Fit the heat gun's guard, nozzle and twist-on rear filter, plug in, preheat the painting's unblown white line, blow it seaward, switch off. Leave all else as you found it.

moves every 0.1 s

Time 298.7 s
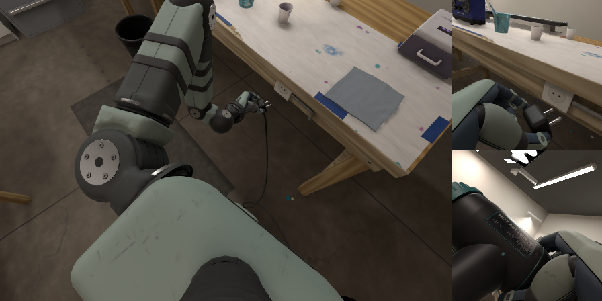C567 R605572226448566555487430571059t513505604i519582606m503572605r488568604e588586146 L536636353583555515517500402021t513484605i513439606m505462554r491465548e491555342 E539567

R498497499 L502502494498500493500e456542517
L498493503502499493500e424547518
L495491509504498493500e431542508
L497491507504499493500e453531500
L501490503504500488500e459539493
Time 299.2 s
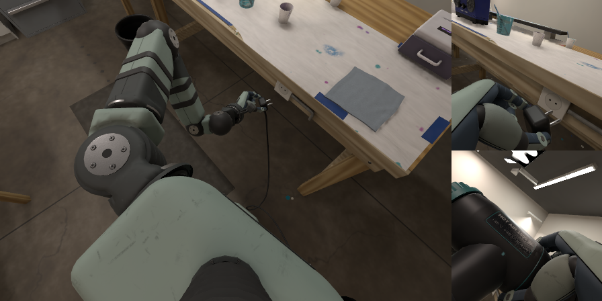C567 R606572226448566555487430571059t513505604i519582606m503572605r488568604e588586145 L537635354587545517519499402021t513484605i513439606m505462554r491465548e465575347 E539567

L500488501504500483500e457543489
L497484502504499480500e461541485
L496481502504499480500t499493499e470534484
L496478501505500480500e477528484
L497474499505500480500e481524485
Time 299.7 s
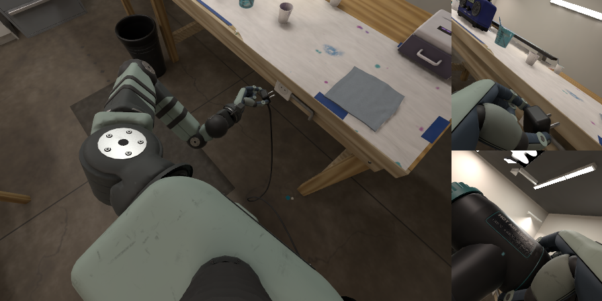C567 R606572226448566555487430571059t513505604i519582606m503572605r488568604e588586146 L536626354597515519519500402021t513484605i512439605m505462554r491465548e447594340 E539567

L497470498504500479500e485521486
L496467497504500479500e488518487
L496464497504500480500e491516488
L496464497504500481500e494514489
L496476498503500487500e498510493
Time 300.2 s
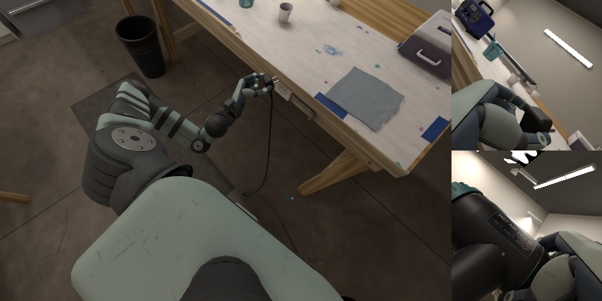C567 R606572226448566555487430571059t513505604i519582606m503572605r488568604e588586146 L535609353596479519519500402021t513484605i512439605m505462554r491465548e441604333 E539567

hold
L499498500
L499499500
hold
Lt498493499
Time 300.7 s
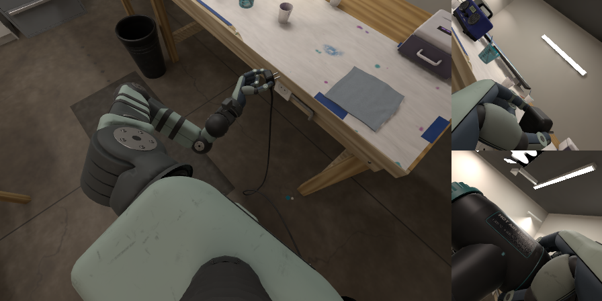C567 R606572226448566555487430571059t513505604i519582606m503572605r488568604e588586146 L535606353595475518519500402021t513484605i512439605m505462554r491465548e441605333 E539567

L497499499
L496498499
hold
hold
hold
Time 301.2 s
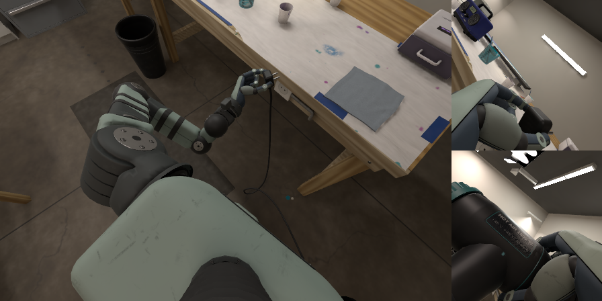C567 R606572226448566555487430571059t513505604i519582606m503572605r488568604e588586146 L535606353595475518519500402021t512484605i512439605m505462554r491465548e440604333 E539567

hold
hold
hold
hold
hold
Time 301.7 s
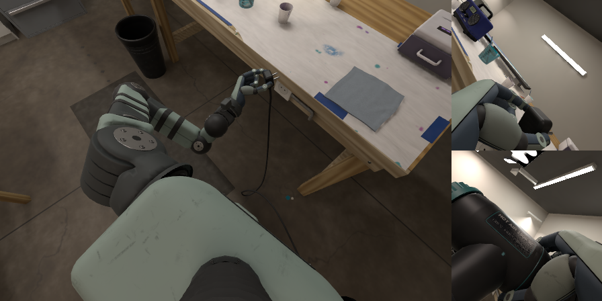C567 R606572226448566555487430571059t513505604i519582606m503572605r488568604e588586146 L535606353595475518519500402021t512484605i512439605m505462554r491465548e440604333 E539567

hold
hold
hold
hold
hold
hold
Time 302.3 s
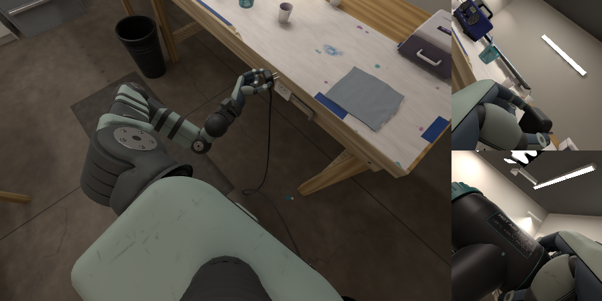C567 R606572226448566555487430571059t513505604i519582606m503572605r488568604e588586146 L535606353595475518519500402021t512484605i512439605m505462554r491465548e440604333 E539567

E491489
E469465
E442436
E424417
E426418
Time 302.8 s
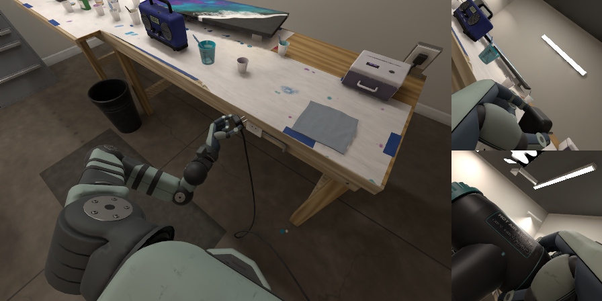C553 R605576245437566542471430566059t513505604i519582606m503572605r488568604e606590162 L508609352588475539541500409021t512484605i512439605m505462554r491465548e420608311 E526553

E448442
hold
hold
hold
hold
hold
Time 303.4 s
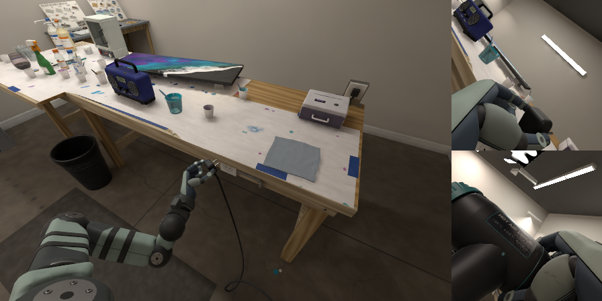C544 R603579256432566533463430561059t513505604i519582606m503572605r488568604e615593174 L491612349582475551553500415021t512484605i512439605m505462554r491465548e410611296 E518544

hold
L500511504495496504500e502508496
L500523508491492509500e505516492
L501529510489491511500e508520490
L501529510488491512500e510521490
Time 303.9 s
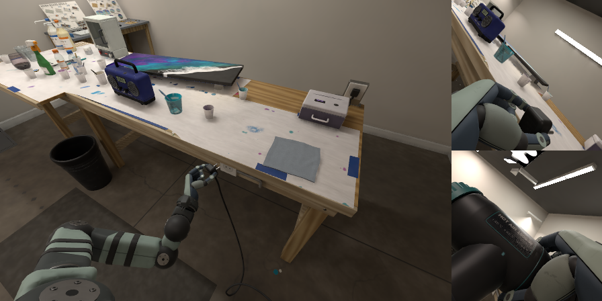C544 R603579256432566533463430561059t513505604i519582606m503572605r488568604e615593174 L492622352579491561561497421021t512484605i512439605m505462554r491465548e412617293 E518544

L501528510488491512500e513522490
L501529511488490512500e517525489
L501528511488491511500e520525489
L501529511488491511500e524526488
L501529511488490512500e529526487
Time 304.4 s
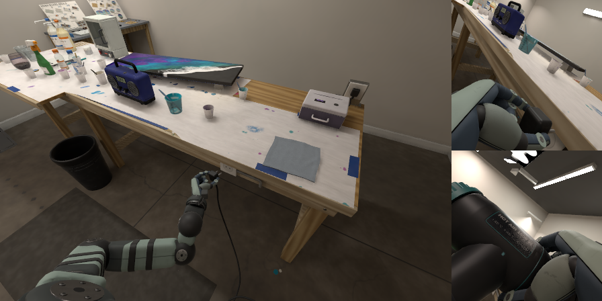C544 R603579256432566533463430561059t513505604i519582606m503572605r488568604e615593175 L493639359566522572575495434021t512484605i512439605m505462554r491465548e421629288 E518544

L501528511488490512500e534526487
L501528511488491511500e536523489
L501529512488491511500e540520492
L502529512489490511500e542515495
L502527510489491511500e540509500
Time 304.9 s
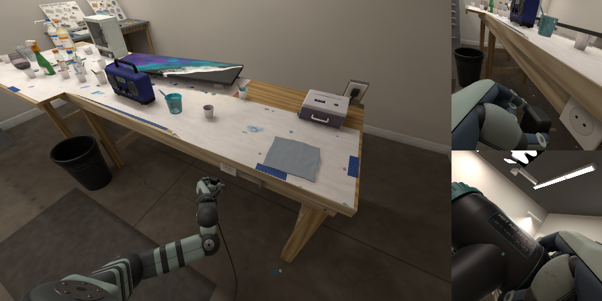C544 R603579256432566533463430561059t513505604i519582606m503572605r488568604e615593175 L493655365546549574585498448021t512484605i512439605m505462554r491465548e440640283 E518544

L501516506493495507500
hold
hold
L498499499
hold
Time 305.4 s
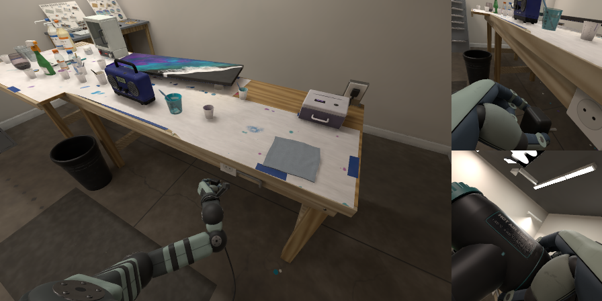C544 R603579256432566533463430561059t513505604i519582606m503572605r488568604e615593174 L493658366542554573587500450021t512484605i512439605m505462554r491465548e446641283 E518544

hold
hold
Lt501490498i502510498
Lt502481495i503519495m500500501r500500501
Lt503471490i504529489
Lt502470489i504530488m500500499r500499500
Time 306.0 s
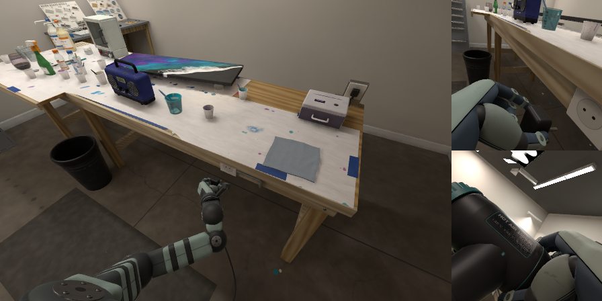C544 R603579256432566533463430561059t513505604i519582606m503572605r488568604e614593174 L493658366542554573587500450018t512482604i518439606m505462555r491465549e446641283 E518544

Lt502469489i502532487r500499499
Lt504470489
Lt506470489r500500499
hold
hold
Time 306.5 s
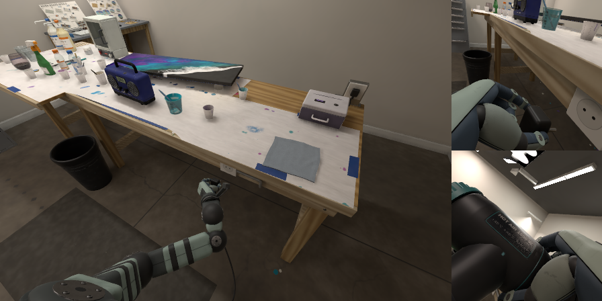C544 R603579256432566533463430561059t513505604i519582606m503572605r488568604e614593174 L493658366542554573587500450018t512482604i514439606m505462553r491464547e446641283 E518544

hold
hold
hold
hold
hold
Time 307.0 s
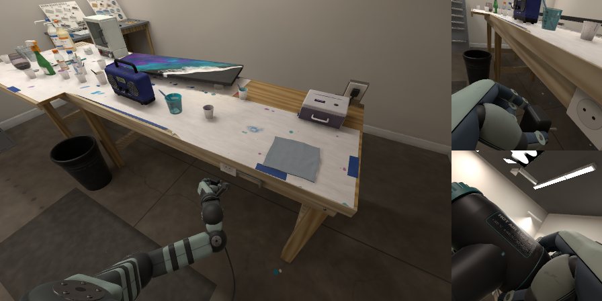C544 R603579256432566533463430561059t513505604i519582606m503572605r488568604e614593174 L493658366542554573587500450018t512482604i514439606m505462553r491464547e446641283 E518544

hold
hold
hold
hold
hold
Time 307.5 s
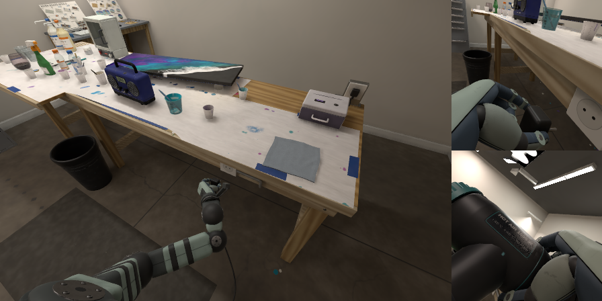C544 R603579256432566533463430561059t513505604i519582606m503572605r488568604e614593174 L493658366542554573587500450018t512482604i514439606m505462553r491464547e446641283 E518544

Lt505470489
hold
hold
hold
hold
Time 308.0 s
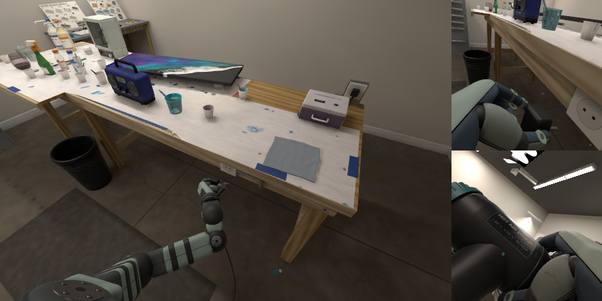C544 R603579256432566533463430561059t513505604i519582606m503572605r488568604e614593174 L493658366542554573587500450019t514482604i514440605m505462553r491464547e446641283 E518544

hold
hold
L500500501501500500500
L505502510507500500500
L511504520512500499500
L513505523515501499500
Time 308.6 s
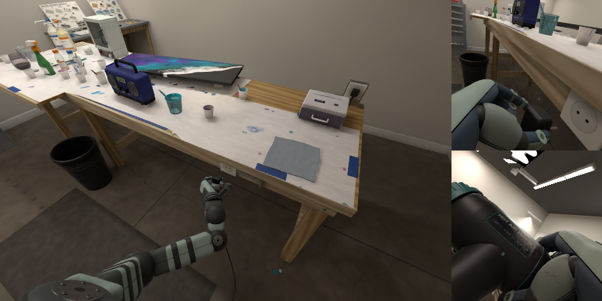C544 R603579256432566533463430561059t513505604i519582606m503572605r488568604e615593175 L496659370542548577587504450019t515482604i514440605m505462553r491464547e448640284 E518544

L513505523515501498500
L511504518512501498500
L508502514509501499500
L504501507505501500500
hold
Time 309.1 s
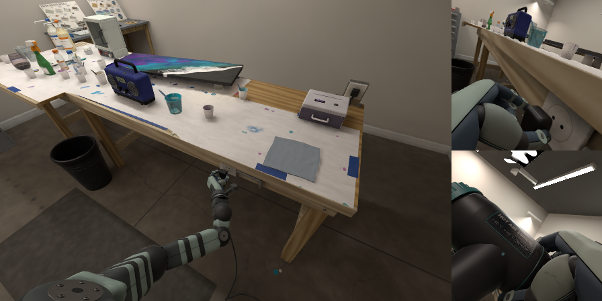C544 R603579256432566533463430561059t513505604i519582606m503572605r488568604e614593174 L501661379544532584586512450019t515482605i514440605m505462553r491464547e454639287 E518544

L498499499501500500500t501469489i504531488
L498499499
hold
hold
hold
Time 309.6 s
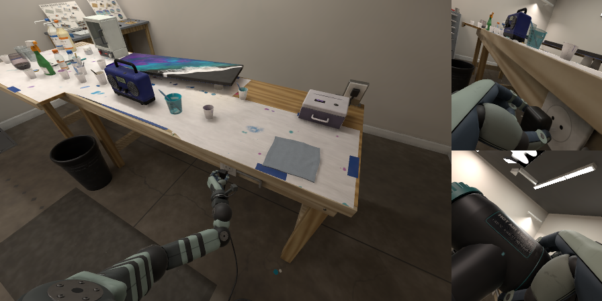C544 R603579256432566533463430561059t513505604i519582606m503572605r488568604e614593174 L501661379544531584586512450019t515482605i512440605m505462553r491464547e455639287 E518544

hold
Lt500469488
hold
hold
hold
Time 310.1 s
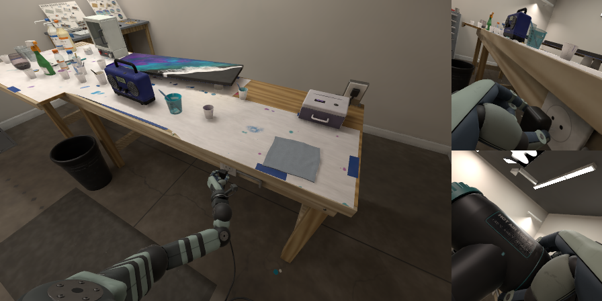C544 R603579256432566533463430561059t513505604i519582606m503572605r488568604e614593174 L501661379544531584586512450018t514482604i512440605m505462553r491464547e455639287 E518544

hold
hold
Lt500470488i506532487
hold
hold
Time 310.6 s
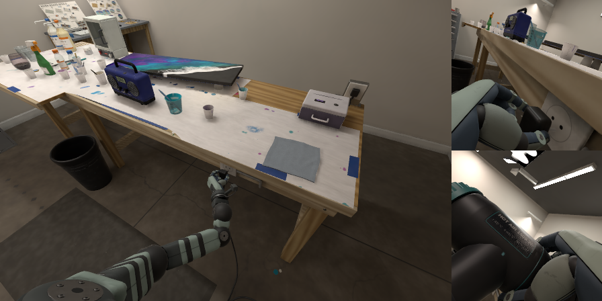C544 R603579256432566533463430561059t513505604i519582606m503572605r488568604e614593174 L501661379544531584586512450018t513482604i512440605m505462553r491464547e455639287 E518544

hold
hold
hold
hold
L500499502e504501499
L501499505500500500500e506500500
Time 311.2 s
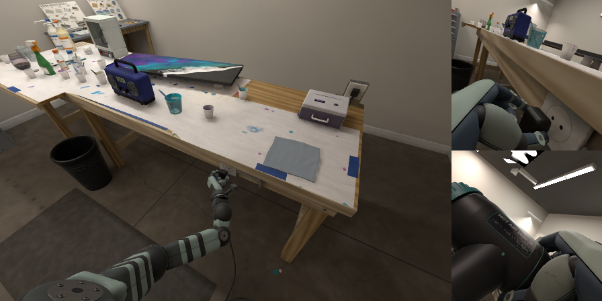C544 R603579256432566533463430561059t513505604i519582606m503572605r488568604e614593174 L501661380544531584586512450018t512482604i512440605m505462553r491464547e455639287 E518544

hold
L499498501500500500500
hold
hold
L498499500t504470489i506531487
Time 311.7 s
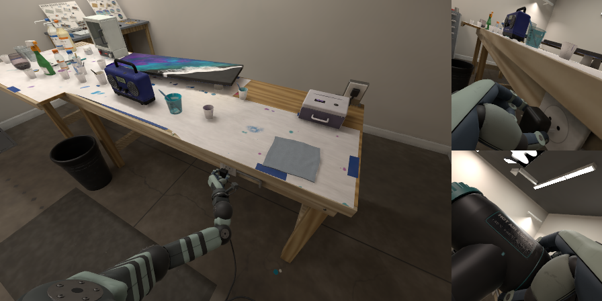C544 R603579256432566533463430561059t513505604i519582606m503572605r488568604e614593174 L502660381544532584586512450018t512482604i512440605m505462553r491464547e456639287 E518544

L499499502
L500499503
L502499504
L502499504
L502499504
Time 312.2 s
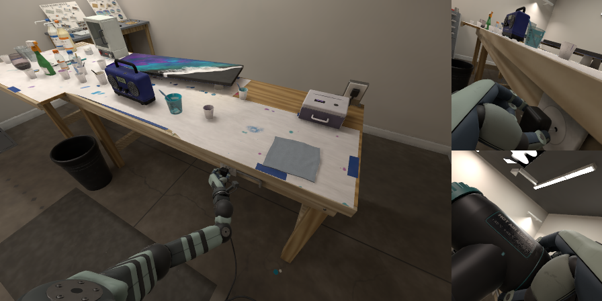C544 R603579256432566533463430561059t513505604i519582606m503572605r488568604e615593175 L503660383544532584586512450019t514482604i512440605m505462553r491464547e457639288 E518544

L502500506
L499500500
hold
hold
hold
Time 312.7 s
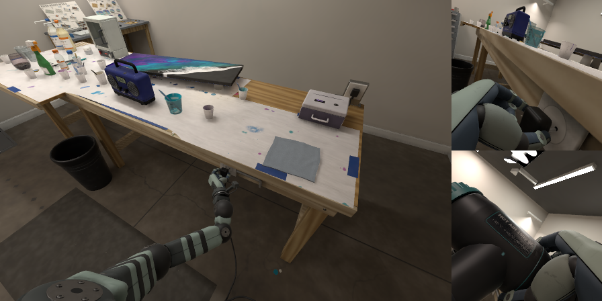C544 R603579256432566533463430561059t513505604i519582606m503572605r488568604e615593175 L503660382544532584586512450019t514483604i512440605m505462553r491464547e457639288 E518544

hold
hold
hold
hold
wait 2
L498500499
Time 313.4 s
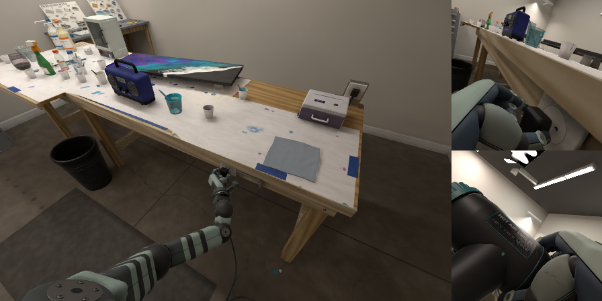C544 R603579256432566533463430561059t513505604i519582606m503572605r488568604e615593175 L503660382544532584586512450019t514483604i512440605m505462553r491464547e457639288 E518544

L497500498
L497500498
hold
hold
hold
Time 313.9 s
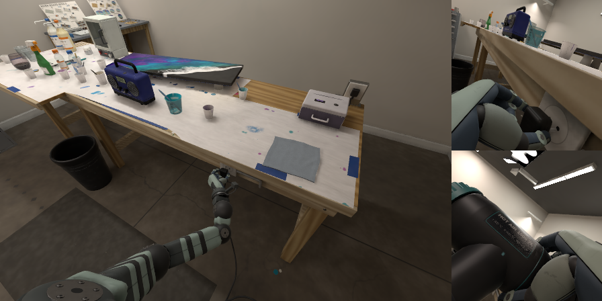C544 R603579256432566533463430561059t513505604i519582606m503572605r488568604e614593174 L502661382544532584586512450019t514483604i512440605m505462553r491464547e456639288 E518544

hold
L499499501
L500499503
L501499503
L502499504501500500500
L503499506
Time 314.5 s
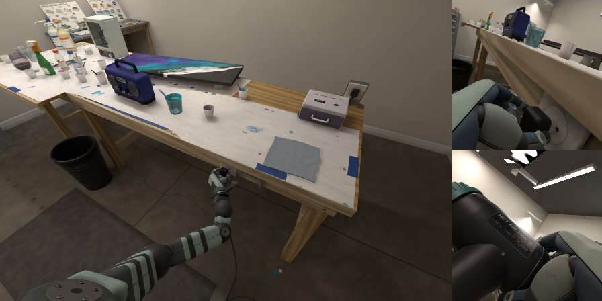C544 R603579256432566533463430561059t513505604i519582606m503572605r488568604e615593175 L503661383544531584586512450019t514483604i512440605m505462553r491464547e457639289 E518544

L499500500500500500500
hold
hold
hold
hold
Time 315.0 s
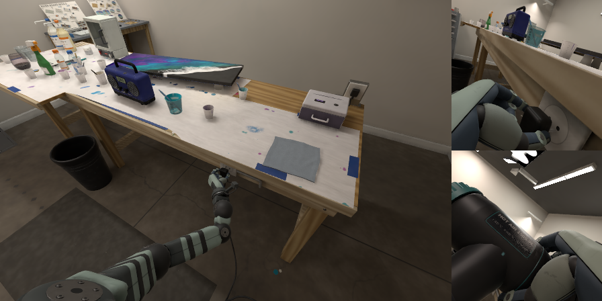C544 R603579256432566533463430561059t513505604i519582606m503572605r488568604e615593175 L502661382544532584586512450019t514483604i512440605m505462553r491464547e457639288 E518544

L500497499503500501500
L500496497504500502500
hold
hold
L499498499501499500500
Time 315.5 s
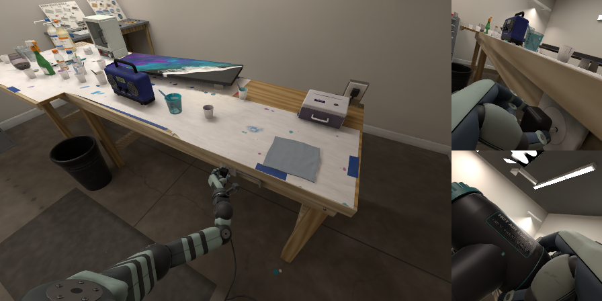C544 R603579256432566533463430561059t513505604i519582606m503572605r488568604e614593174 L502660382544530585586515451019t514483604i512440605m505462553r491464547e457639288 E518544

hold
L499499499
hold
hold
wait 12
L500499501
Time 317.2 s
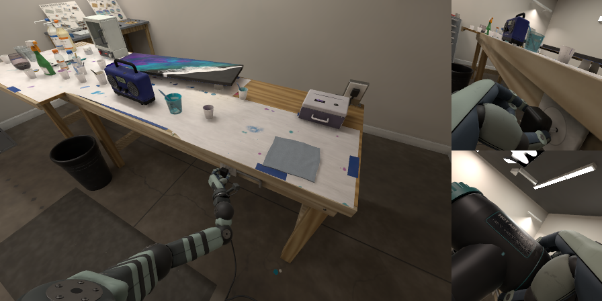C544 R603579256432566533463430561059t513505604i519582606m503572605r488568604e614593174 L502660382543529585586516451019t514483604i512440605m505462553r491464547e458639288 E518544

L501499503
L501499504
L501499504
L501500505
L502500505
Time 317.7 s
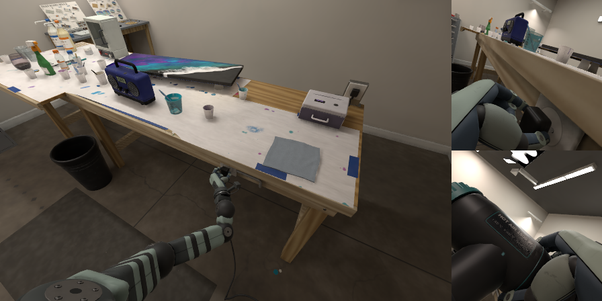C544 R603579256432566533463430561059t513505604i519582606m503572605r488568604e615593175 L504660384543529586586516452019t513483604i512441605m505462553r491464547e459638289 E518544

L502500505
L502499506
L498499499
hold
hold
